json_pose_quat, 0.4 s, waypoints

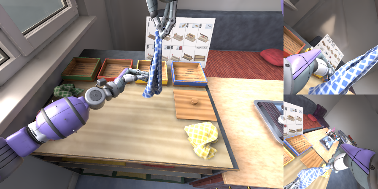R 551 -55 378, -21 -8 -98, 5 -100 7, 0, tips 13 51 123, 22 50 126, 3 52 128, -13 47 122. L 568 -18 193, 9 -99 -5, -100 -9 0, 0, tips 14 -48 124, 22 -50 126, 4 -47 125, -13 -47 122. Base. Head 0 50. Camera 172 0 540, 64 0 -77, 0 -100 0
{"right": {"position": [0.551, -0.055, 0.378], "rotation": [0.039, 0.994, 0.022, -0.105], "gripper": 0.000, "thumb": [0.013, 0.051, 0.123], "index": [0.022, 0.050, 0.126], "middle": [0.003, 0.052, 0.128], "ring": [-0.013, 0.047, 0.122]}, "left": {"position": [0.568, -0.018, 0.193], "rotation": [0.465, 0.535, -0.490, 0.507], "gripper": 0.000, "thumb": [0.014, -0.048, 0.124], "index": [0.022, -0.050, 0.126], "middle": [0.004, -0.047, 0.125], "ring": [-0.013, -0.047, 0.122]}, "base": [0.000, 0.000, 0.000], "head": [0.002, 0.872]}

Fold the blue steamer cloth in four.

{"right": {"rotation": [0.039, 0.994, 0.021, -0.105], "thumb": [0.021, 0.087, 0.099], "index": [0.018, 0.023, 0.111], "middle": [0.006, 0.034, 0.118]}, "left": {"position": [0.567, -0.009, 0.194], "rotation": [0.458, 0.541, -0.483, 0.513], "thumb": [0.019, -0.074, 0.108], "index": [0.019, -0.034, 0.117], "middle": [0.004, -0.043, 0.121], "ring": [-0.013, -0.052, 0.122]}, "head": [0.001, 0.872]}
